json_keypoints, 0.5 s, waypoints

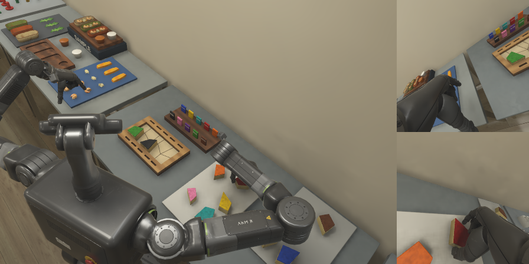R 454 -293 45, 0 1 -100, 62 -78 0, 39, tips 15 9 124, 15 83 125, 6 43 74, -10 40 67, -21 39 59. L 391 468 179, 0 0 -100, -98 18 0, 72, tips 15 12 123, 15 -106 124, 6 -43 74, -10 -40 66, -21 -39 60. Base. Camera -225 -393 986, 63 28 -73, 47 -88 6
{"right": {"points": [453.8, -293.7, 164.7, 435.7, -270.0, 44.9, 472.2, -316.1, 44.6], "thumb": [15.2, 9.5, 124.3], "index": [15.2, 83.4, 125.2], "middle": [6.2, 43.2, 74.2], "ring": [-9.9, 40.1, 66.6], "little": [-21.1, 39.5, 59.4]}, "left": {"points": [390.9, 468.2, 299.2, 345.7, 476.3, 179.3, 435.8, 459.6, 179.2], "thumb": [15.1, 12.3, 123.0], "index": [15.4, -105.6, 123.8], "middle": [6.0, -43.2, 74.2], "ring": [-9.8, -40.0, 66.2], "little": [-21.5, -39.2, 59.7]}, "base": [0.0, 0.0, 0.000]}

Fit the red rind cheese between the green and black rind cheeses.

{"right": {"points": [454.0, -292.3, 162.7, 437.9, -273.0, 42.6, 470.1, -313.1, 42.9], "thumb": [15.2, 14.5, 124.3], "index": [15.2, 77.3, 125.2], "middle": [6.2, 43.2, 74.3], "ring": [-10.1, 40.3, 65.7], "little": [-21.6, 39.4, 58.7]}, "left": {"points": [391.8, 467.7, 299.0, 346.5, 475.5, 179.0, 436.7, 459.8, 178.9], "thumb": [15.0, 12.0, 123.1], "index": [16.4, -105.7, 124.2], "middle": [5.9, -43.0, 74.8], "ring": [-9.8, -40.3, 66.1], "little": [-21.3, -39.2, 59.7]}, "base": [-0.1, -0.1, 0.000]}
